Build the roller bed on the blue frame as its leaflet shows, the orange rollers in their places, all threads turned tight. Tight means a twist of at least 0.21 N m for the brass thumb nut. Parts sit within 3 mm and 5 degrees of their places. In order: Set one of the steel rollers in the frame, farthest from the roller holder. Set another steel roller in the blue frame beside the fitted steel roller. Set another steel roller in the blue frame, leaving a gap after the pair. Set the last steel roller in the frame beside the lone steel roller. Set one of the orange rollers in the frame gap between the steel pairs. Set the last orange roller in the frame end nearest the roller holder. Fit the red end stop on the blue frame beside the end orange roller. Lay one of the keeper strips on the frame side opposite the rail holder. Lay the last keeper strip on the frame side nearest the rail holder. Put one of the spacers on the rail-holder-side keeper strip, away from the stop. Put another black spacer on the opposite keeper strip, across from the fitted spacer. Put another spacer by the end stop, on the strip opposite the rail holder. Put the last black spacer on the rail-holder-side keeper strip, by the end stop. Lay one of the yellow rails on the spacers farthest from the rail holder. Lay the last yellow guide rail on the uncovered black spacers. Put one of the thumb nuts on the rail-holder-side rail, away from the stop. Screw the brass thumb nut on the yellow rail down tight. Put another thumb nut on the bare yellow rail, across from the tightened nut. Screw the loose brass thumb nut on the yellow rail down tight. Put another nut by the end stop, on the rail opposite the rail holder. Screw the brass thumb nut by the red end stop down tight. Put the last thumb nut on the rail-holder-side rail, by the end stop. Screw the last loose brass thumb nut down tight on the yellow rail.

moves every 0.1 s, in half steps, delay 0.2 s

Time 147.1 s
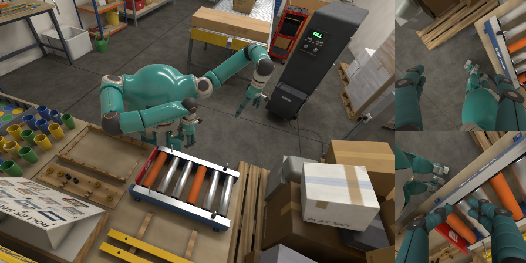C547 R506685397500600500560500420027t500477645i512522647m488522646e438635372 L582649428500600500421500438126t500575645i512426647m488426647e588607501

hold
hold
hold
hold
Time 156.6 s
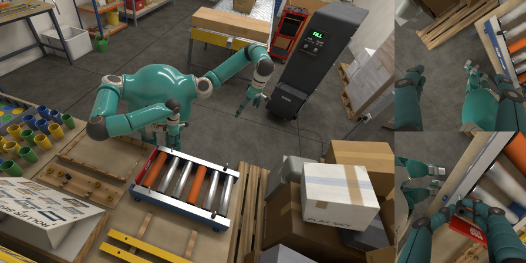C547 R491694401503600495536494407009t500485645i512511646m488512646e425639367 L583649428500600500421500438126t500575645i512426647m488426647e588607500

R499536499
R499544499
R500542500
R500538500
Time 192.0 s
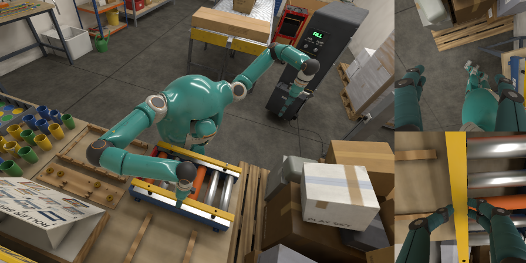C547 R507697328501600504532496595019t500482644i512518646m488518646e434642342 L639649440500600500440500420126t500575645i512426647m488426647e625607512

R500518500
hold
R499502501
Rt500528486m500476490
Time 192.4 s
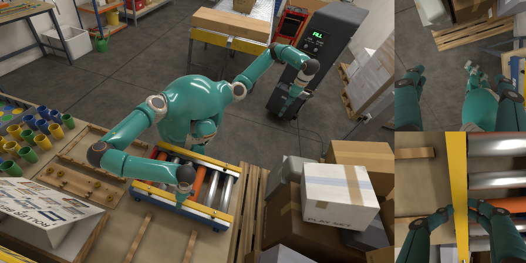C547 R507702328501600504532496595019t500482644i512518646m488518646e434644342 L639649440500600500440500420126t500575645i512426647m488426647e625607512

hold
R500500500t500522491i500481493m500482493
Rt500508497i500493498m500494498
Rt500499500i500501500m500501500
Rt500498500i500502500m500502500
Rt500497500i500503500m500503500
Rt500497500i500504500m500504500
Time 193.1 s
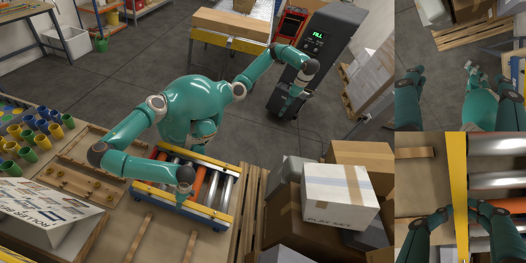C547 R507702328501600504532496595024t500479645i512520647m488520646e434644342 L639649440500600500440500420126t500575645i512426647m488426647e625607512

hold
Rt500498500i500503500
Rt500498500
Rm500501500
R500496500t500498500i500501500
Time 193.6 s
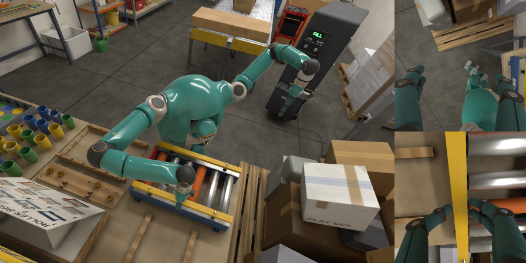C547 R507702328501600504532496595031t500476645i512524647m488524646e434644342 L639649440500600500440500420126t500575645i512426647m488426647e625607512

R500480500
R500460500
R500440500
R499430501
R500442500
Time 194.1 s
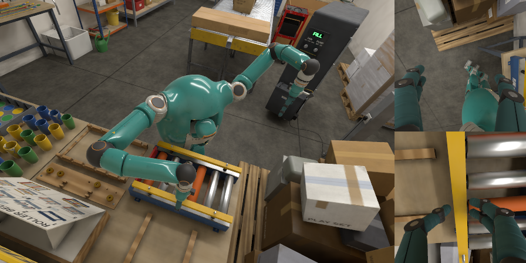C547 R507697328501600504532496595033t500474645i512525647m488525646e434641342 L639649440500600500440500420126t500575645i512426647m488426647e625607512

R499462499
R500480500
hold
hold
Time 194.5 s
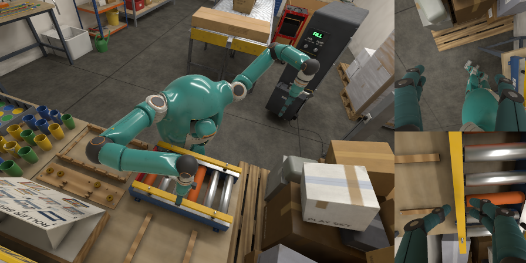C547 R507686328501600504532496595034t500474645i512525647m488525646e435637343 L639649440500600500440500420126t500575645i512426647m488426647e625607512

hold
B500501495
B502503482
B504506464
B505509449
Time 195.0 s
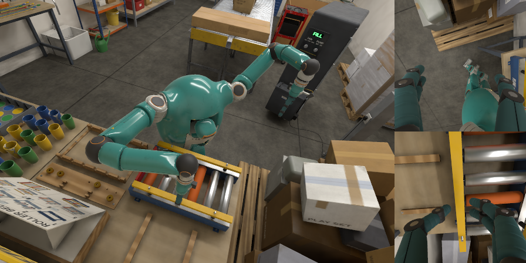C547 R506685329501600504533496594034t500474645i512525647m488525646e433637344 L639649439500600500439500421126t500575645i512426647m488426647e627607510

B506510441
B506510441
B505509450
B503506465
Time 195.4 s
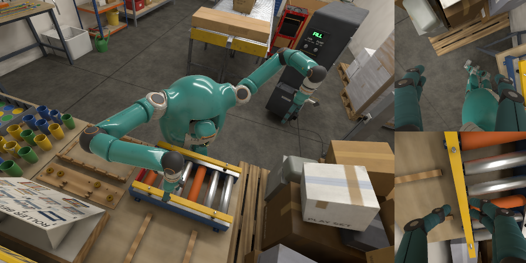C547 R492685331501600504547496588034t500474645i512525647m488525646e422637359 L640649420500600500428500431126t500575645i512426647m488426647e639607491

B501503484
hold
hold
hold
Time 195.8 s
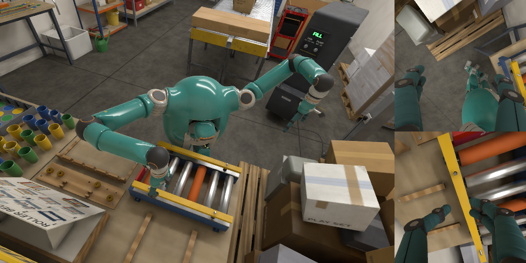C547 R484685334502600504554496584034t500474645i512525647m488525646e418637365 L639649409500600500422500438126t500575645i512426647m488426647e644607482

hold
R473500502500480500500t500498500i500502500m500502500
R442500505499456499500
R410502510499432499500
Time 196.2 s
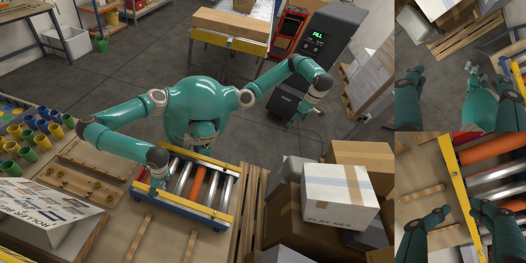C547 R484685334502600504552496585034t500474645i512525647m488525646e416637366 L639649410500600500422500437126t500575645i512426647m488426647e644607483

R391504512499416499500
R383504512499408499500
R383504512499406499500
R384504510497408500500
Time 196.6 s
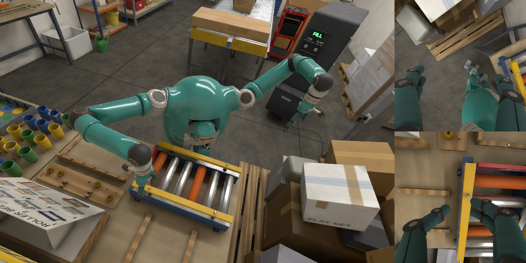C547 R463686335501600503503497600037t500472645i512527647m488526646e403635381 L639649410500600500422500437126t500575645i512426647m488426647e644607483

R387504510496410499500
R397510511497410500500
R414518508497408500500
R429536507499418499500
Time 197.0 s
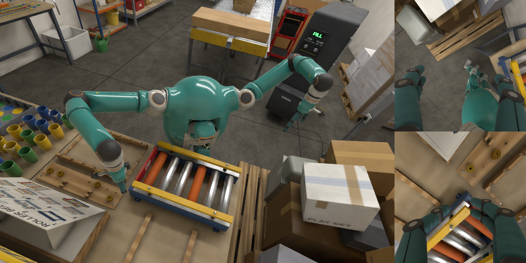C547 R439687338500600501441499581037t500472645i512527647m488526646e395629399 L639649410500600500422500437126t500575645i512426647m488426647e644607483

R445562505499446499500
R458582503500466500500
R476592502499474501500
R492586500499480501500
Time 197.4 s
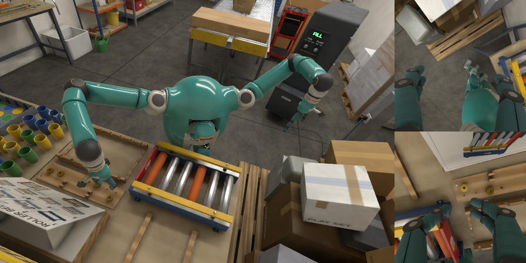C547 R425697339500600500409500542037t500472645i512527647m488526646e394627405 L639649410500600500422500437126t500575645i512426647m488426647e644607483

R500568500500484500500
R501544501500490500500
R501520501
hold
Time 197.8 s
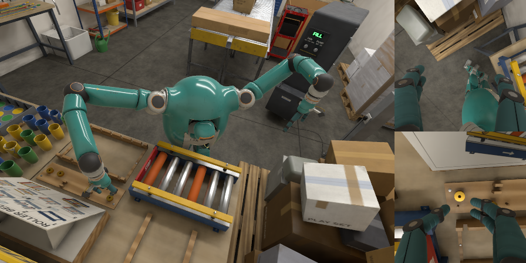C547 R423713339500600501404500529037t500472645i512527647m488526646e393630402 L639649410500600500422500437126t500575645i512426647m488426647e644607483

hold
hold
hold
R501518496500498500500
R501538493
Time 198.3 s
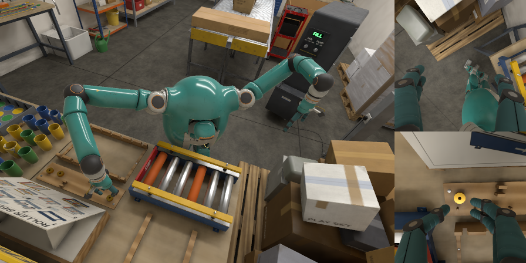C547 R423714339500600500404500528037t500472645i512527647m488526646e393630402 L639649410500600500422500437126t500575645i512426647m488426647e644607483

R501546496
R501544499t500503500i500495499m500496500
R500536500t500511500i500488499m500489500
R500528500i500489500m500489500
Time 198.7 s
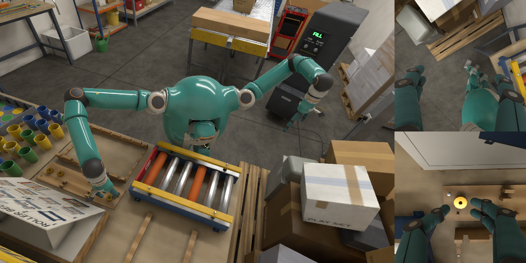C547 R423722338500600500404500527037t500472645i512527647m488526646e393634399 L639649410500600500422500437126t500575645i512426647m488426647e644607483

Rt500501500i500499500m500499500
R500504500t500503499i500498499m500497499
Rt500507497i500496498m500495497
Rm500494498
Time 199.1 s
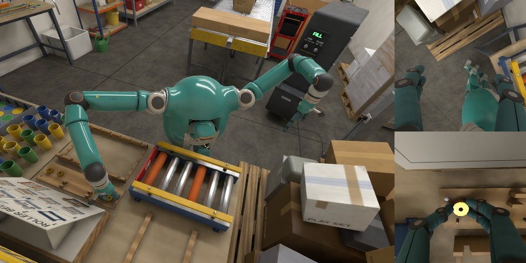C547 R423726338500600500404500527024t500478645i512519647m488520647e393636398 L639649410500600500422500437126t500575645i512426647m488426647e644607483

Rt500507498i500495499m500493498
hold
R500496500
R500474500t500507498
R500446500i500495499
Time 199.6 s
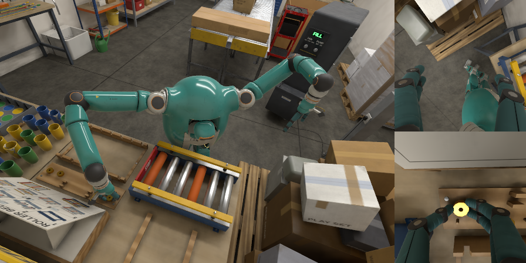C547 R423726338500600500404500527021t500480645i512517646m488519646e393636398 L639649410500600500422500437126t500575645i512426647m488426647e644607483

R501420501
R506402500
R517396497
R530402495500498500500
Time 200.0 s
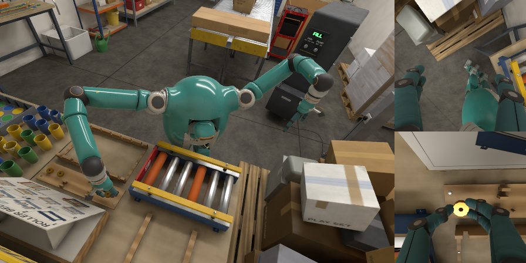C547 R423711338500600500404500527021t500480645i512517646m488519646e393630402 L639649410500600500422500437126t500575645i512426647m488426647e644607483

R548416491500484500500
R565430485500464500500
R585450482500436500500e515520445
R602466479500414500500e526524425
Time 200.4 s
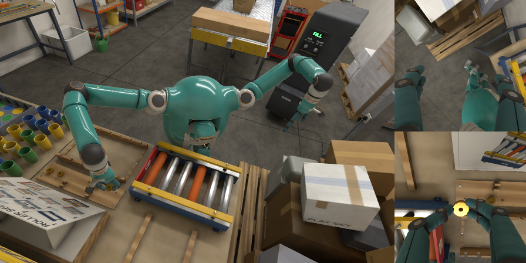C547 R433692337500600499401500515021t500480645i512517646m488519646e395629400 L639649410500600500422500437126t500575645i512426647m488426647e644607483

R616480476500408500500e538530409
R621494473500412500500
R623500474500416500500
R624500473499418501500
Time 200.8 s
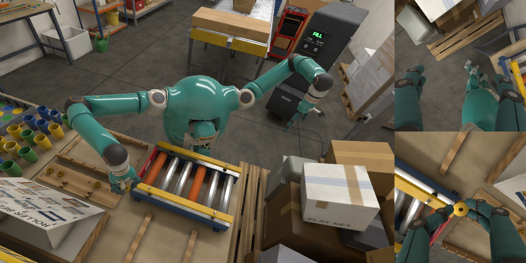C547 R457688332500600500412500453021t500480645i512517646m488519646e402636382 L639649410500600500422500437126t500575645i512426647m488426647e644607483

R625498474499418501500
R624498476500418500500
R624500476500418500500e595514428
R624500473500418500500
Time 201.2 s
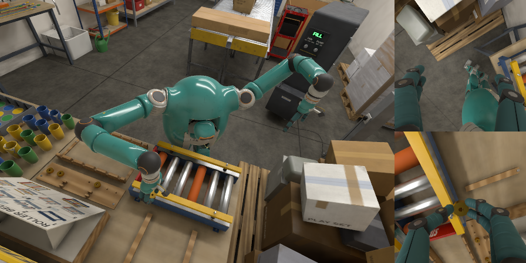C547 R483688326500600500455500411021t500480645i512517646m488519646e420642362 L639649410500600500422500437126t500575645i512426647m488426647e644607483

R623500474500420500500
R625498474500418500500
R624498476500418500500
R623498474497418500500
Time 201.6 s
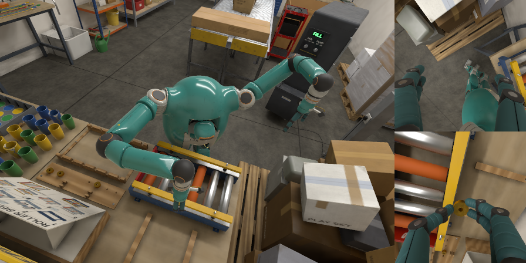C547 R510688321500600500514500401021t500480645i512517646m488519646e444644350 L639649410500600500422500437126t500575645i512426647m488426647e644607483

R618500476497422500500
R607500479500428500500
R578504483500446500500
R547506489499466499500
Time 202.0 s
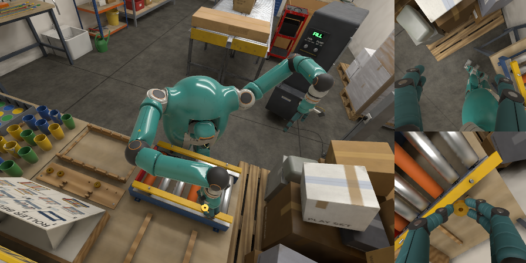C547 R535688316499600500565501424021t500480645i512517646m488519646e470643347 L639649410500600500422500437126t500575645i512426647m488426647e644607483

R518504495499486499500
R504502499499496499500
R500500500
Ri500494498m500494499
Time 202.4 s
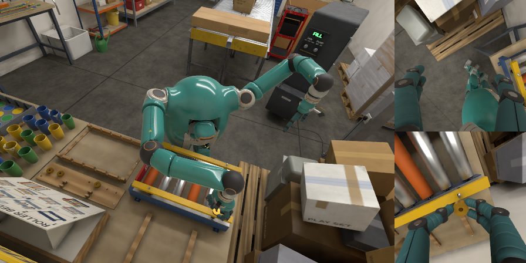C547 R541689314500600500576500435021t500480645i512517646m488519646e477643347 L639649410500600500422500437126t500575645i512426647m488426647e644607483

hold
hold
hold
R500502500
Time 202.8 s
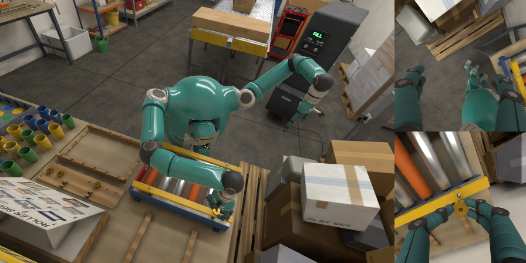C547 R542689314500600499576500435021t500480645i512517646m488519647e476643347 L639649410500600500422500437126t500575645i512426647m488426647e644607483

R500506503
R503510506
R503510506
R503510506
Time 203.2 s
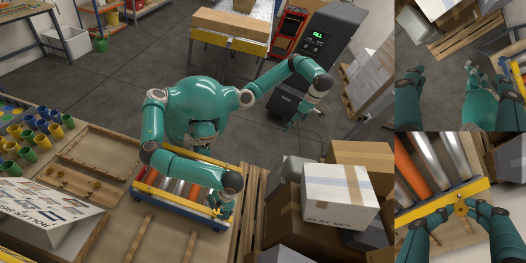C547 R542690315500600499576499435021t500480645i512517646m488519647e476644347 L639649410500600500422500437126t500575645i512426647m488426647e644607483

R501510504
R503510506
R503510506
R501510504
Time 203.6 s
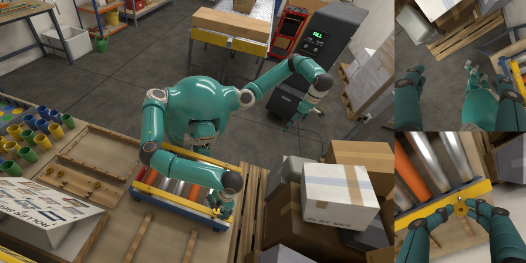C547 R542692316500600499576500435021t500480645i512517646m488519647e476645347 L639649410500600500422500437126t500575645i512426647m488426647e644607483

R501510501
R501510501
R501512501
R501512501
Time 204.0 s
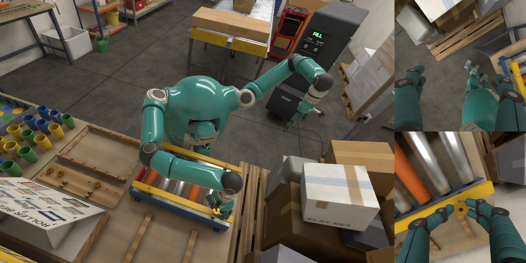C547 R543694317500600499576500435021t500480645i512517646m488519647e476646347 L639649410500600500422500437126t500575645i512426647m488426647e644607483

R500510500
R500510500
R500510500
R500506500
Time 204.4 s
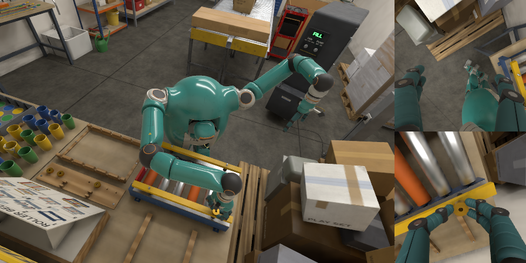C547 R543697317500600499576500435021t500480645i512517646m488519647e476648347 L639649410500600500422500437126t500575645i512426647m488426647e644607483

hold
hold
R500502497500548500500t500509497i500493497m500492497
R501502496500596500500t500516494i500488495m500487495
R500502497499618499500t500519492i500486494m500485494
